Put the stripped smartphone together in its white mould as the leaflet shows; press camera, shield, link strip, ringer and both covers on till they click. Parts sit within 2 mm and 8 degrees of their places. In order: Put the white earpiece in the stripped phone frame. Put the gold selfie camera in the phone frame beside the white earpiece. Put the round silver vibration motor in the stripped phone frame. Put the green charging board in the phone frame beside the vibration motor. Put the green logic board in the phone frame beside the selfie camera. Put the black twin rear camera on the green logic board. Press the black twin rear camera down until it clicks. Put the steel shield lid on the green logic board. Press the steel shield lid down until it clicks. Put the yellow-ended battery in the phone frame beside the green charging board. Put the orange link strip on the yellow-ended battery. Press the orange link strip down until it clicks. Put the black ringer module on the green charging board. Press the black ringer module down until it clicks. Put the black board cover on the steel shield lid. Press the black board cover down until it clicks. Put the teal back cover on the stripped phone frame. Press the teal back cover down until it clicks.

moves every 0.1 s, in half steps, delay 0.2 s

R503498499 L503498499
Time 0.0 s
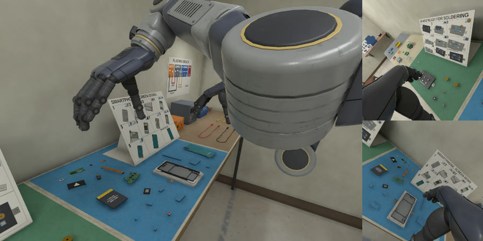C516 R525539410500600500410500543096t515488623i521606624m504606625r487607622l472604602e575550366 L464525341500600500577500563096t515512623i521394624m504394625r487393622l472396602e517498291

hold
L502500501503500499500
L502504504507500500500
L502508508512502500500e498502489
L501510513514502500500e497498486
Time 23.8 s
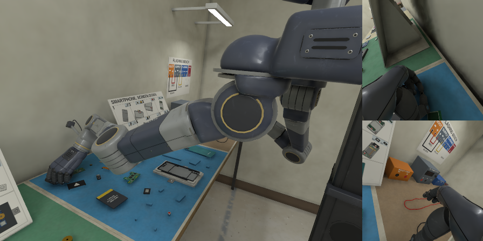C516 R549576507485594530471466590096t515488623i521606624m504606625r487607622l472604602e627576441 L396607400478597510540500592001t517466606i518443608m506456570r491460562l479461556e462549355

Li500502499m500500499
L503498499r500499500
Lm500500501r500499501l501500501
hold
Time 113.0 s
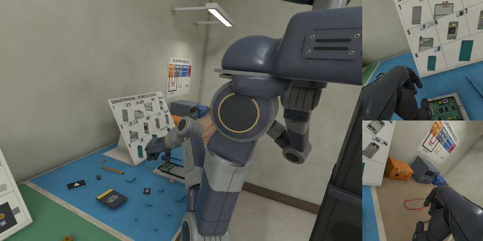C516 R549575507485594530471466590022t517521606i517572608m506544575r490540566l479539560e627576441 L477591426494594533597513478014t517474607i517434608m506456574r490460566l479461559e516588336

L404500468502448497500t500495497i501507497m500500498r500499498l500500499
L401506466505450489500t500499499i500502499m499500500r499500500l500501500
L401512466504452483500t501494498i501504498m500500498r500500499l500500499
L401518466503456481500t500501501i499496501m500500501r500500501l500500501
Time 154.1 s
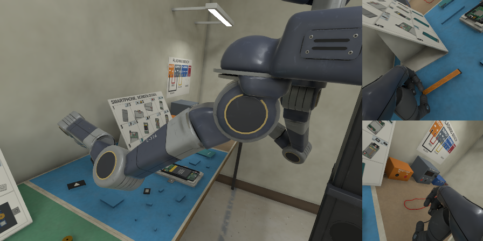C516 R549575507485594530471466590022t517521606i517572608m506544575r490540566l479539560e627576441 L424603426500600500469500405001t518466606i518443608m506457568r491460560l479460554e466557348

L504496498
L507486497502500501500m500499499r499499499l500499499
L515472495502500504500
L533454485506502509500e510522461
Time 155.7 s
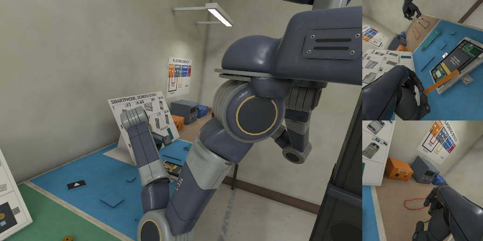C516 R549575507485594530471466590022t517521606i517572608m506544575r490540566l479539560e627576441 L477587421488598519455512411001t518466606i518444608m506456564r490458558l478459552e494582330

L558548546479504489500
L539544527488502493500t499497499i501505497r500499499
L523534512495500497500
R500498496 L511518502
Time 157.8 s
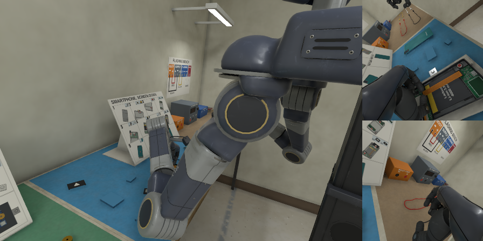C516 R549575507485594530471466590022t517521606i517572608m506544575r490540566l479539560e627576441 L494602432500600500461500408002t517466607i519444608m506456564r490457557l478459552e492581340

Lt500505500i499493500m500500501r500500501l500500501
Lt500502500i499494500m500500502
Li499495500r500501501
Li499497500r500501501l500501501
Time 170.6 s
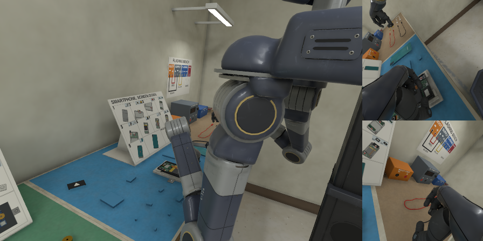C516 R549575507485594530471466590022t517521606i517572608m506544575r490540566l479539560e627576441 L512597412499600499454498411010t518472607i518436608m507457574r490460566l478461559e516588330

L503506502t500496500i501505500
L503508502499500502500t500497500i501506500
L502508501497500501500t500497500i500506500
L502506501497500501500t500497499i500505499
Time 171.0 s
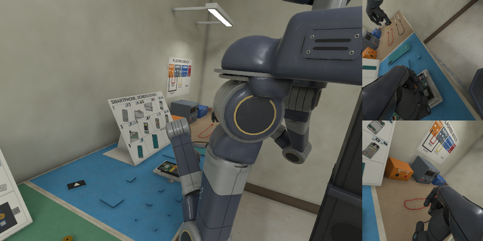C516 R549575507485594530471466590022t517521606i517572608m506544575r490540566l479539560e627576441 L513599412498600497454497411003t517468607i519443608m507457574r490460566l478461559e516588330

L502508501t500497499
L500510500t500496500
L501510498
L501512498t500496500
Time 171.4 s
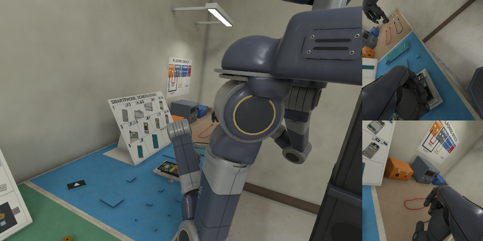C516 R549575507485594530471466590022t517521606i517572608m506544575r490540566l479539560e627576441 L513601413498600495454495411000t518464606i519449608m507457574r490460566l478461559e515588330

L499512497t500495500
hold
L499502497
L501488498t501494496i501506497m500500499r500500499l501500499
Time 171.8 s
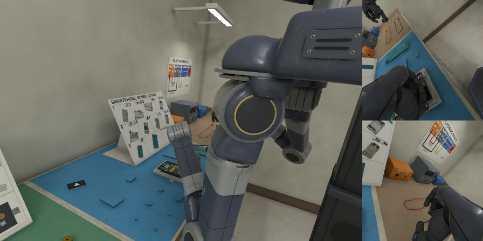C516 R549575507484594530471466590022t517521606i517572608m506544575r490540566l479539560e627576441 L513602413498600496454496411000t517461606i519449606m507457574r490460566l478461559e517588330

L501482498t503485490i503514491m500500497r500500497l501500497
Lt504479484i505520485
Lm500500497r500500497l501500497
Lm500500497r500500497l501499497
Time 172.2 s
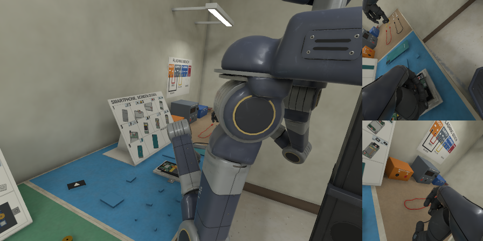C516 R549576507485594530471467590022t517521606i517572608m506544575r490540566l479539560e627576441 L513600413498600495454495411000t517459606i519449607m507456573r490460565l479461558e514588331

Lm500500497r500500497
L493494496t503482487i504515487r500500499l500500499
L483484494503500499500t501495496i501501495m500500502r500500502l500501502
L464476489510494499500t500514500i498483500m499500505l500500503
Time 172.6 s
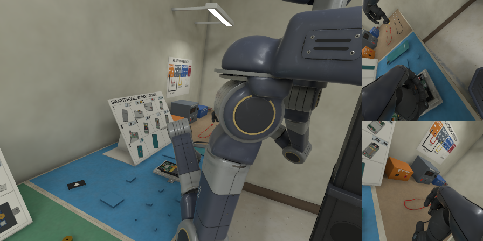C516 R549575507485594530471466590022t517521606i517572608m506544575r490540566l479539560e627576441 L513600413498600495454495411000t517459606i519450607m507456569r490460561l479460555e514588331

L442472482519488500500t499521501i497477501m499500505l500500503
L425474476525480502500t499521502i497479502m500500502r500500502l500500502
L413478473527470505500t499512501m500500502l500500502
L405482471526464507500t500505500m500500501r500500502l500500502
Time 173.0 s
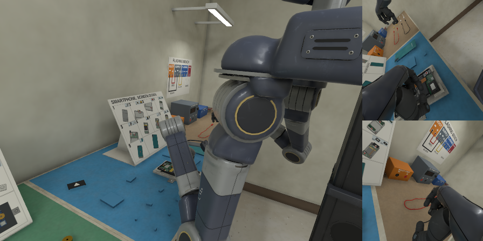C516 R549576507485594530471466590022t517521606i517572608m506544575r490540566l479539560e627576441 L505595411498600503458502409008t517469606i518436607m506457573r490460563l479461557e516588330

L402488471522462509500r500500502
L398492473517460511500t500500499
L398494473512458510500
L397496475507458507500
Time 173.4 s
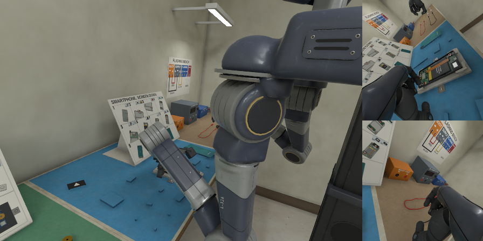C516 R549575507484594530471466590022t517521606i517572608m506544575r490540566l479539560e627576441 L484591406490597521482519404025t517481607i516425607m506457574r491460565l479461559e531589332

L396498477503458499500
L396502477504460490500
L395504479502462482500e413492466
L397506480501464472500i500501500e396482462
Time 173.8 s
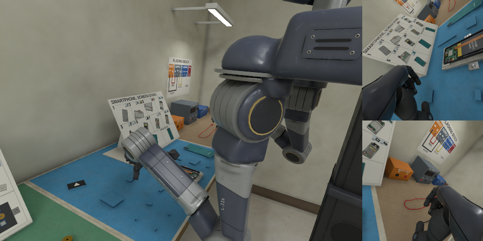C516 R549575507485594530471466590022t517521606i517572608m506544575r490540566l479539560e627576441 L461590401480595522512525404025t517481606i516425607m506457574r491460566l479461560e526589331

L400510479503466466500e396474470
L405514482504470460500
L408516484503476454500
L415518489505480456500
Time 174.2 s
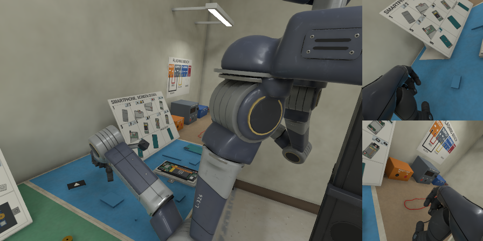C516 R549575507485594530471466590022t517521606i517572608m506544575r490540566l479539560e627576441 L438592397494598519543520412024t517481606i516426607m506457574r491460566l479461560e505585324

L424520492504486460500
L440522493502492471500
L460520496501496484500
L479516499502498494500
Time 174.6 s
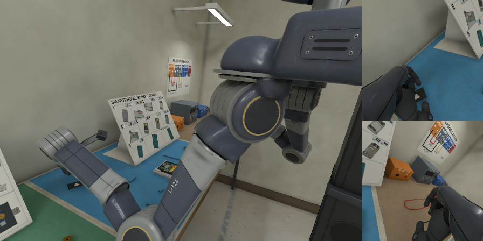C516 R549575507485594530471466590022t517521606i517572608m506544575r490540566l479539560e627576441 L420597395524594523560504420024t517481606i516426607m506457574r491460566l479461560e484575323

L493506500
hold
hold
hold
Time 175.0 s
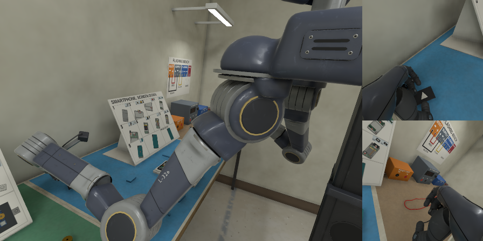C516 R549575507485594530471466590022t517521606i517572608m506544575r490540566l479539560e627576441 L414600394531592524561500421024t517481606i516426607m506457574r491460566l479461560e479572325

hold
hold
L503500499
hold
L503500499
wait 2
L497516505
L494532510
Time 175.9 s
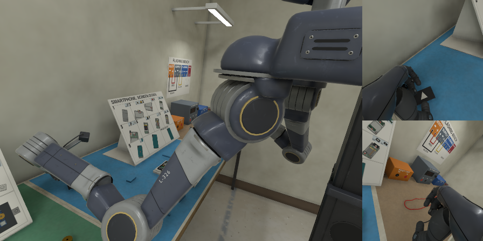C516 R549575507485594530471466590022t517521606i517572608m506544575r490540566l479539560e627576441 L414600395531592524561500421024t517481606i516426607m506457574r491460566l479461560e479572325

L496530507
L499518502
L501506498
hold
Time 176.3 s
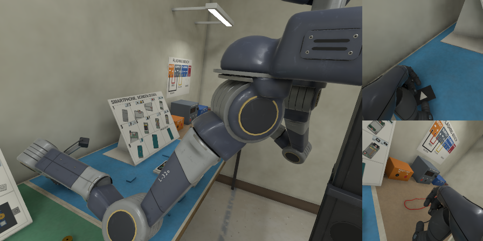C516 R549575507485594530471466590022t517521606i517572608m506544575r490540566l479539560e627576441 L413606396531592524561500421024t517481606i516426607m506457574r491460566l479461560e479572326

hold
hold
Lt500497500i500504500
Lt500496500i500505500
hold
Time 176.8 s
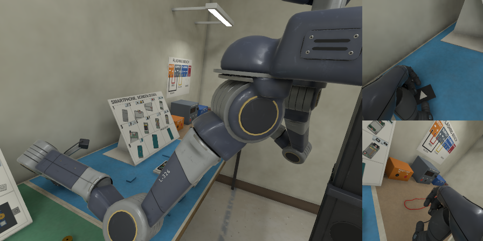C516 R549575507485594530471466590022t517521606i517572608m506544575r490540566l479539560e627576441 L413606396531592524561500421024t517480606i516426607m506457574r491460566l479461560e479572327

Li501505500
Lt501497500i501505500
Li501505500
Lt500501500i500501500
